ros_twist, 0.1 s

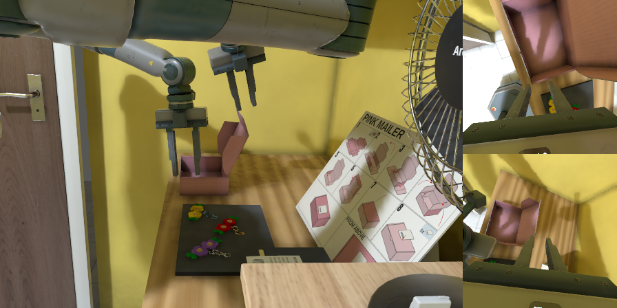R 738 -19 257, 48 12 -87, 70 -64 31, 30. L 604 62 77, 1 -13 -99, 61 -79 10, 48. Base. Camera -41 -614 416, 74 60 -30, 64 -76 5

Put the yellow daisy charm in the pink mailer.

right_twist: {linear: {x: -0.001, y: 0.009, z: -0.001}, angular: {x: 0.00, y: 0.00, z: 0.00}}
right_gripper: {position: 0.030}
left_twist: {linear: {x: -0.133, y: -0.151, z: -0.038}, angular: {x: 0.31, y: -0.26, z: -0.19}}
left_gripper: {position: 0.048}
cmd_vel: {linear: {x: 0.000, y: 0.000}, angular: {z: 0.00}}
